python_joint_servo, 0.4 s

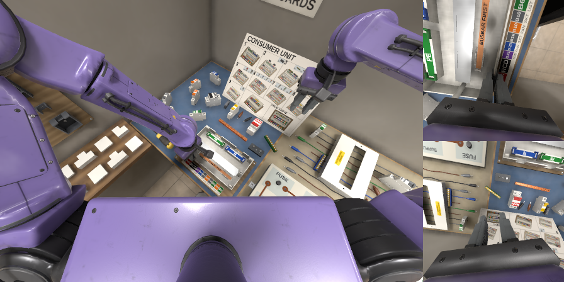R joints 146 68 49 119 -31 -112 102, 415 -293 246, 0 0 -100, 36 93 0, 28. L joints 140 6 36 132 -53 -35 143, 319 81 51, 0 0 -100, -76 65 0, 11. Torso joints 771. Base. Head 0 64. Camera 112 0 616, 44 0 -90, -1 -100 0
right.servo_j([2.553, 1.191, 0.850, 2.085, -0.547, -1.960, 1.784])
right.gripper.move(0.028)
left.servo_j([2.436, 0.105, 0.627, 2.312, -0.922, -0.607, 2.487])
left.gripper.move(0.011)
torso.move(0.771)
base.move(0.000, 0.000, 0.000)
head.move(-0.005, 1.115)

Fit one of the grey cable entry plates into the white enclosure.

left.servo_j([2.435, 0.105, 0.628, 2.312, -0.925, -0.608, 2.481])
left.gripper.move(0.026)
